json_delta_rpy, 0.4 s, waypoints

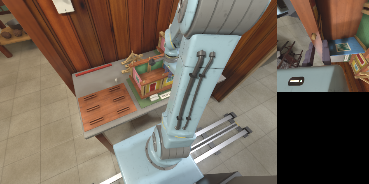R 362 -178 142, -1 0 -100, 100 0 -1, 21. Base. Camera 6 154 611, 53 -24 -81, -42 -91 0

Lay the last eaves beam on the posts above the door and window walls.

{"arm": {"position": {"x": 0.1, "y": -0.1, "z": -3.5}, "grip": 0.00}, "base": {"forward": 0.0, "left": 0.2, "turn_left": 0.0}}
